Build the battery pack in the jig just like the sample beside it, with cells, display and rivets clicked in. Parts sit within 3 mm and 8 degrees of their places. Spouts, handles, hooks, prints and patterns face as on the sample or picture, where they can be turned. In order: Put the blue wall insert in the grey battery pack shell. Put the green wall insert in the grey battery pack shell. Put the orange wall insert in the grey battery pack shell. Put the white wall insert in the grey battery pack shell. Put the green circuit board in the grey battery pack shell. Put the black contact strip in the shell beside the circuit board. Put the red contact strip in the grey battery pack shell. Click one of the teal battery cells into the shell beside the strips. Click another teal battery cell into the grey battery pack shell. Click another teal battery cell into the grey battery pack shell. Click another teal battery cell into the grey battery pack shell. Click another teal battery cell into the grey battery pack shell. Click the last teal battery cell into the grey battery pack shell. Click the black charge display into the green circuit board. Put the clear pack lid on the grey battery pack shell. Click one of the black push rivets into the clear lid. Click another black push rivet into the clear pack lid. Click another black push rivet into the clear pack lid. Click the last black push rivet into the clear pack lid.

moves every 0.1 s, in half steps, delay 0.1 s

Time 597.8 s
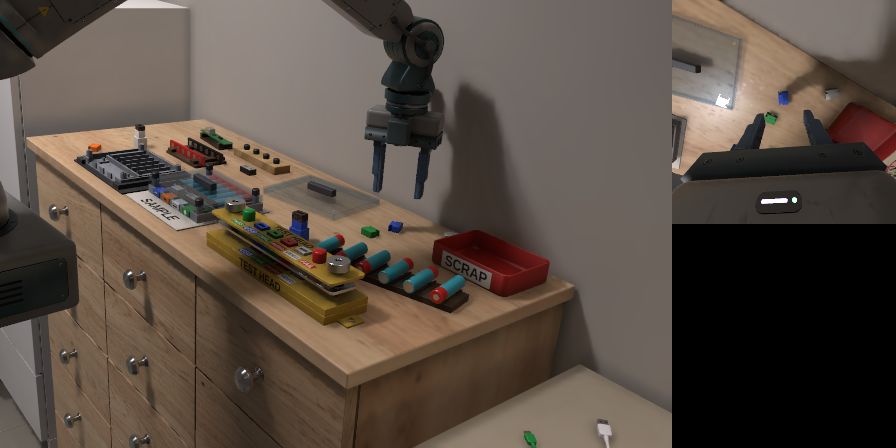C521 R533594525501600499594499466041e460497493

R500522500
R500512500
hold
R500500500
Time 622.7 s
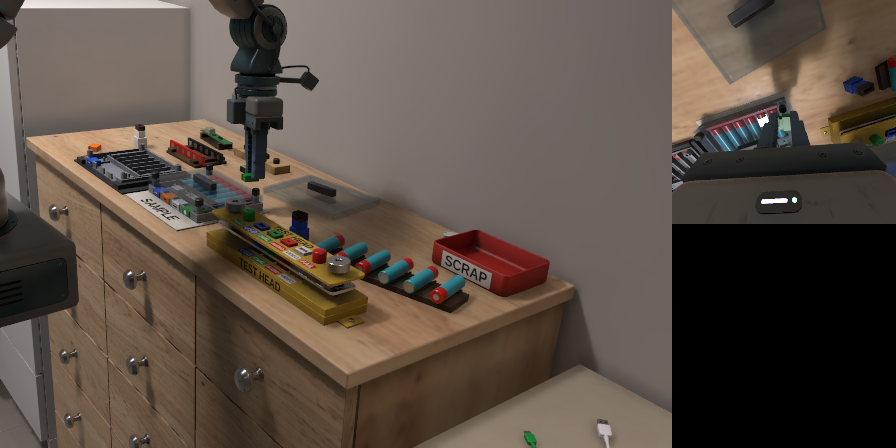C521 R473594540503599490550490414017e423475507

R396500542491416510500
R395500540492418512500
R396500542494418513500
R396500542492418515500
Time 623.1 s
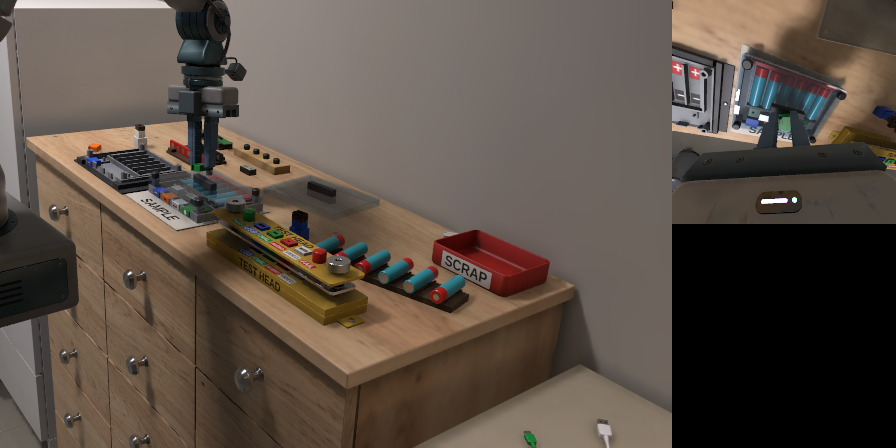C521 R451594549503599485592491462017e416472508

R396500542490418515500e471502517
R398500540491418516500e473506521
R400502540491422516500
R411510534492432515500
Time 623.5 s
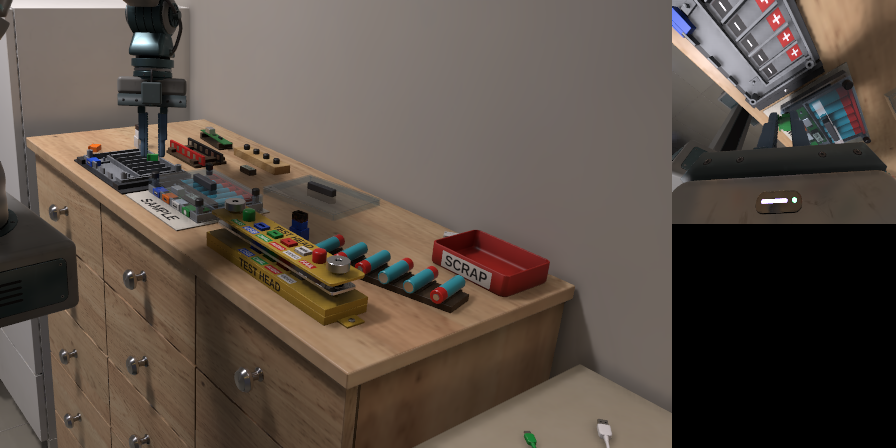C521 R428594559503598480597502523017e410473511

R427518528494442513500
R447522520496458510500
R467522513499472507500
R482514508499486504500
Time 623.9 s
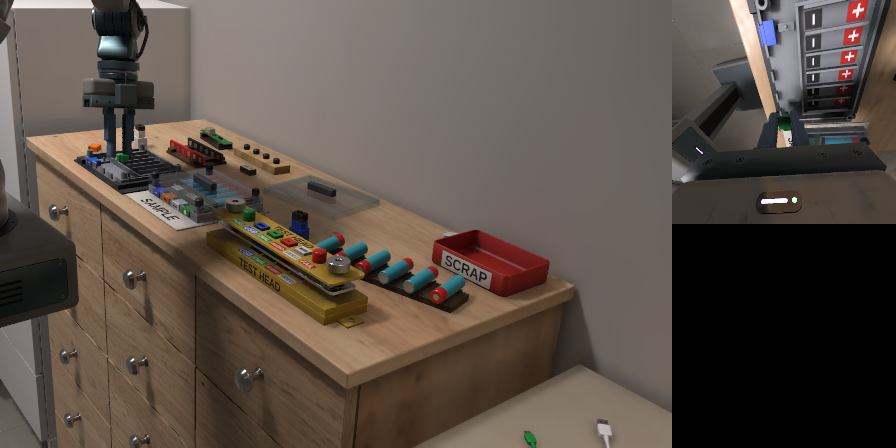C521 R414598564504597477580511558017e408476517

R495506503
R499502501500500500500
hold
hold
R501500499
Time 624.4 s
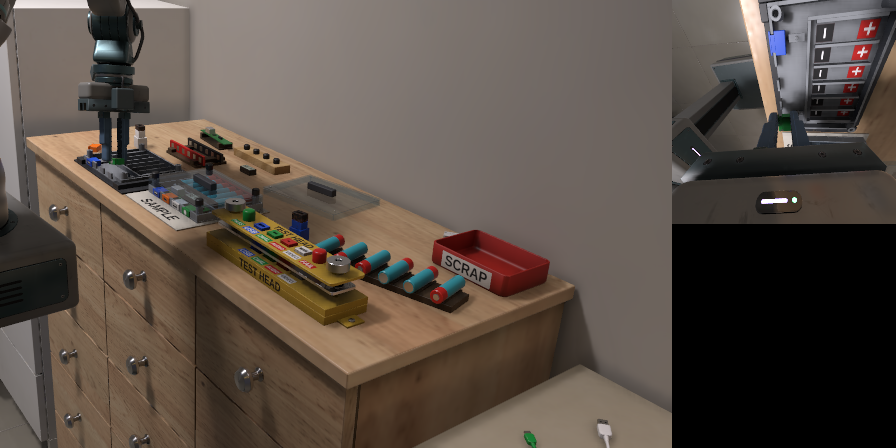C521 R412600565503597477578512562017e408478519

hold
hold
R501506499
R501512499
R501518499
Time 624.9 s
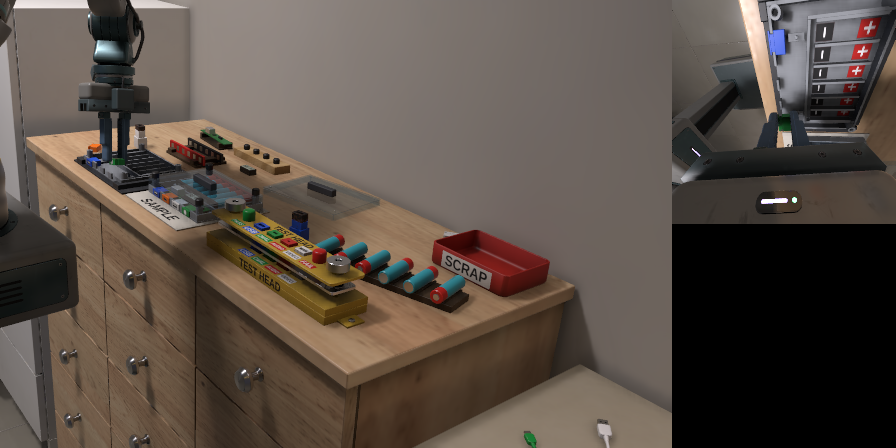C521 R413600565503597477578512561017e408478520

R501518499
R500514500
R500510500
R497506497
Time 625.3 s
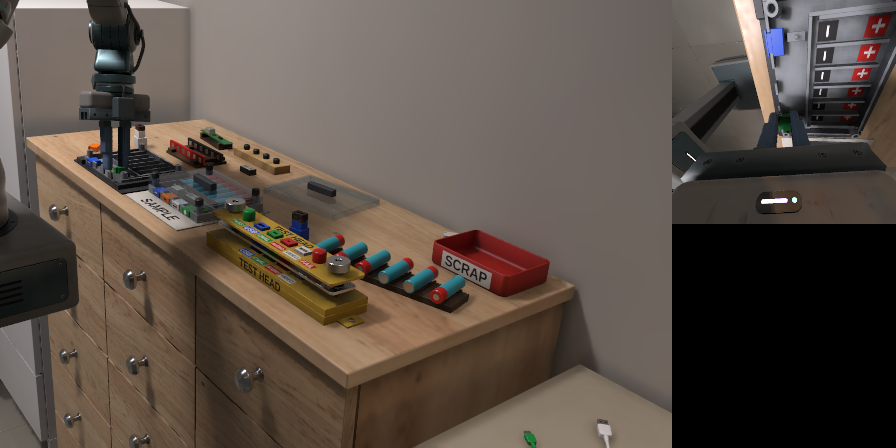C521 R413603565503597477578512561017e409480521

R494506495
R491506492
R491506492
R493504496
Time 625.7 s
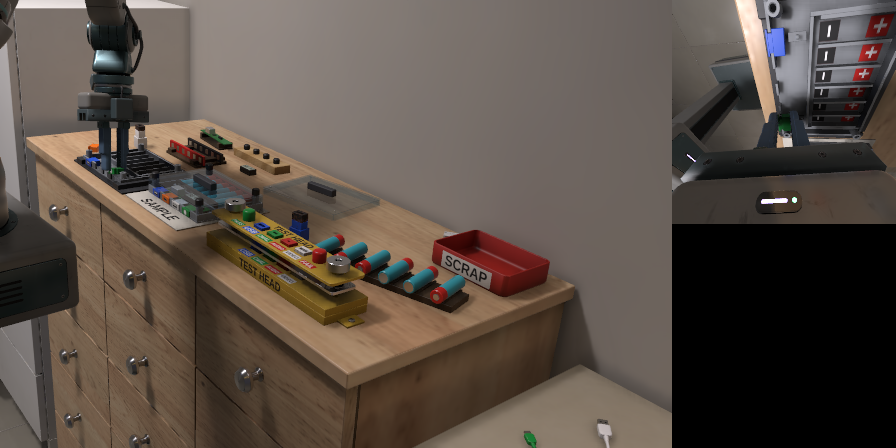C521 R412604564504597477578511561017e408479521

R494502500
R493502502
R493502505
hold
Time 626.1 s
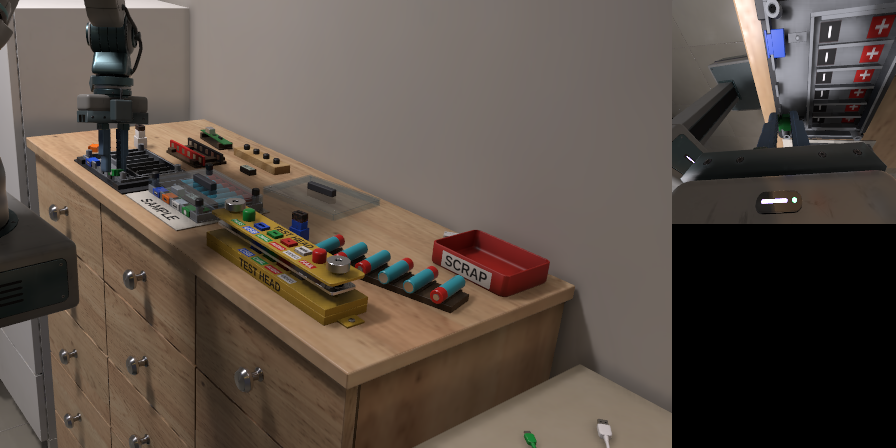C521 R412604565504597477578511561017e408480522

R495504503503500503500
R496504502511500502500
R496504502523500504500
R500504500532500507500
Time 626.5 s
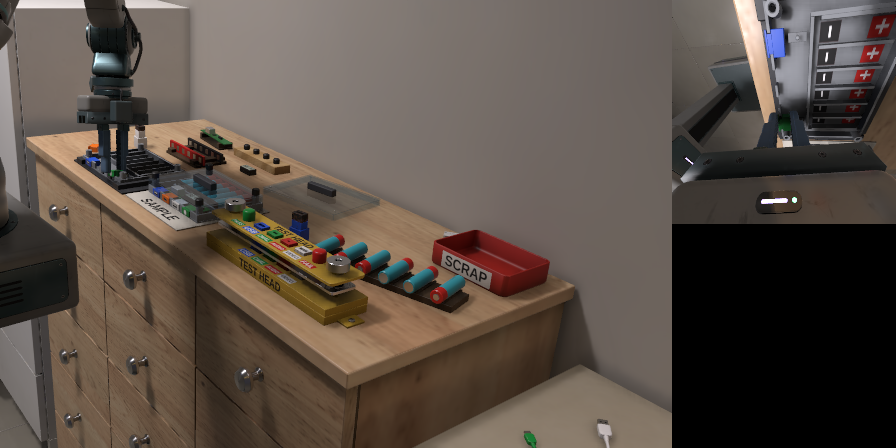C521 R412605565504598480578510562017e408479521

R503504500533502505500
R503504500521502503500
R500504500
R500504500
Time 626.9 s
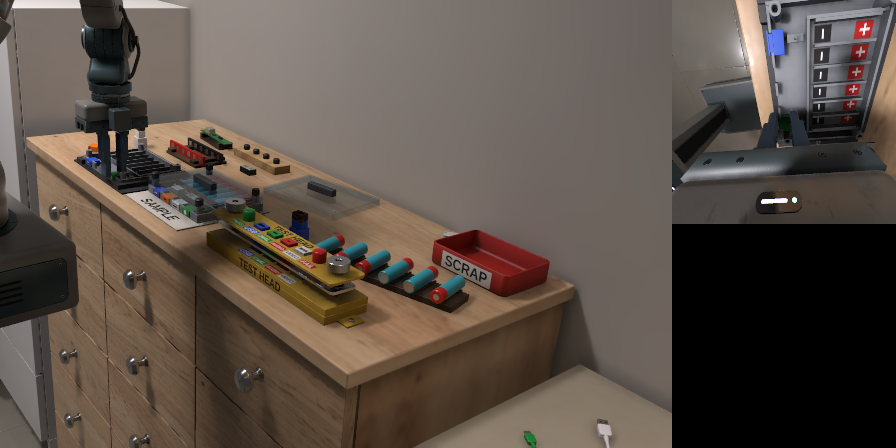C521 R412606565501600500578499562017e410475515

hold
hold
R501502499500500500510
R501502499500500500507
hold
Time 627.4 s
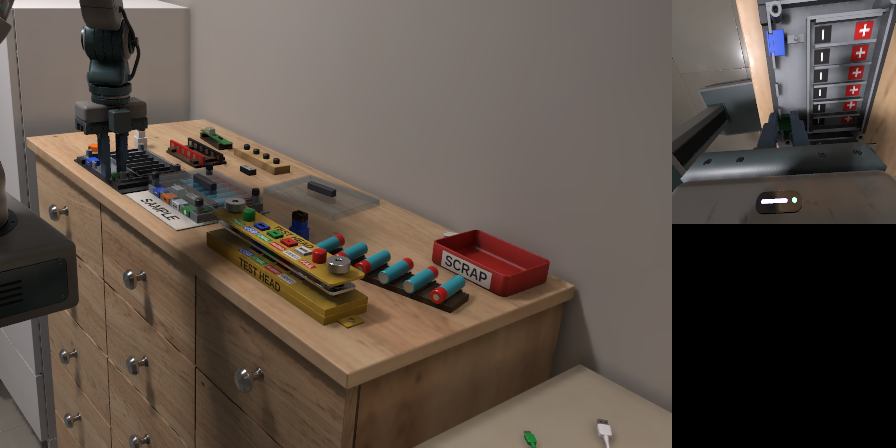C521 R412606565500600501578499562025e410475515

hold
R500494500
R500482500
R499468501
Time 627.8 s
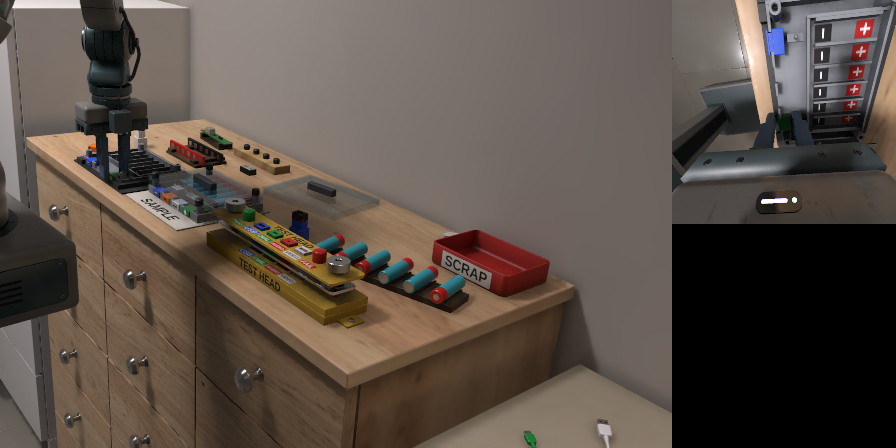C521 R412606564500600501578499562024e410475515

R497454503500502500500
R492454515500508500508
R482470535500516500500
R470488561500528500500
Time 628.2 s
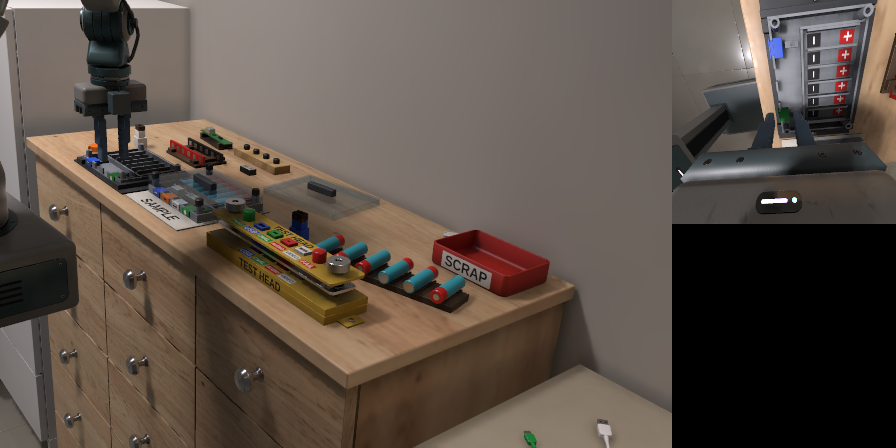C521 R412597566500600501580499560032e408471510

R458498586500540500500
R451500601500548500500
R447500608500550500500
R448502606500550500500
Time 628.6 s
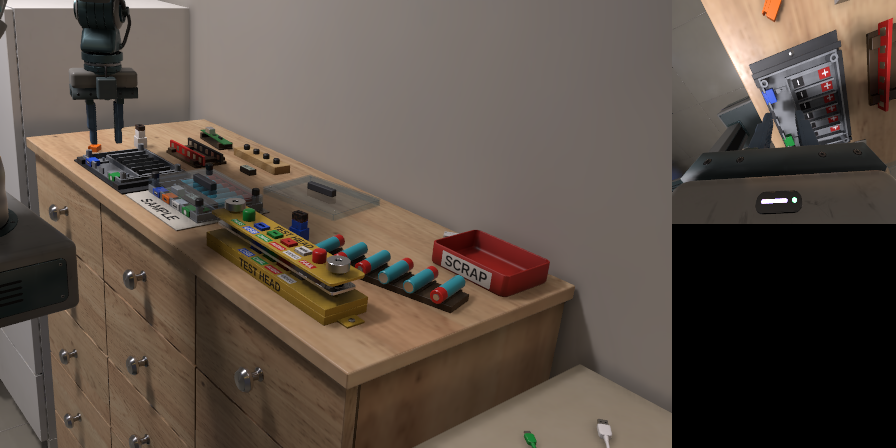C521 R403596583500600501593499536032e403476519

R452506599501548501500
R458512586501542501500
R467518567500532500500
R477520547501522499500
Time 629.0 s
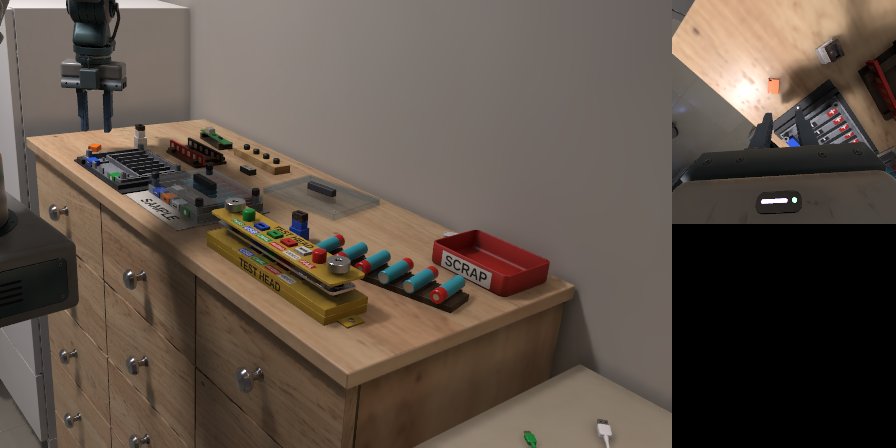C521 R393597605500600500600500501032e395488532

R486516528503512500500
R495510512501506501500
hold
hold
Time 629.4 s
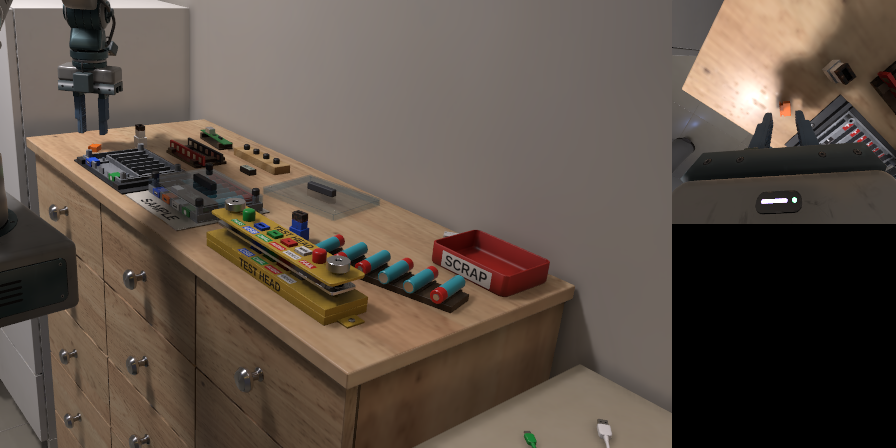C521 R390601612500600500599500490032e392494538

hold
hold
R500500500
R500504500
R500512500500502500500
